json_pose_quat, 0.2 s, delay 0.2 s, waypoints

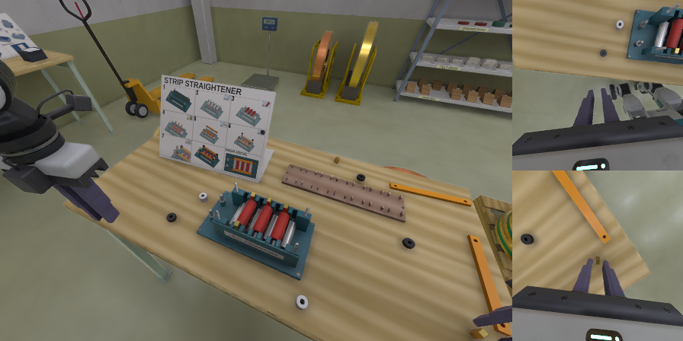R 232 -428 49, 1 0 -100, -90 -43 0, 24. L 332 329 178, 0 0 -100, -7 -100 0, 18. Base. Camera 150 8 518, 70 7 -72, 10 -100 0
{"right": {"position": [0.232, -0.428, 0.049], "rotation": [0.001, -0.845, 0.535, -0.002], "gripper": 0.024}, "left": {"position": [0.332, 0.329, 0.178], "rotation": [0.002, 0.999, -0.034, 0.000], "gripper": 0.018}, "base": [0.000, 0.000, 0.000]}

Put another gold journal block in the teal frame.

{"right": {"position": [0.232, -0.426, 0.037]}, "left": {"position": [0.332, 0.328, 0.177], "rotation": [0.002, 0.999, -0.039, 0.002]}}
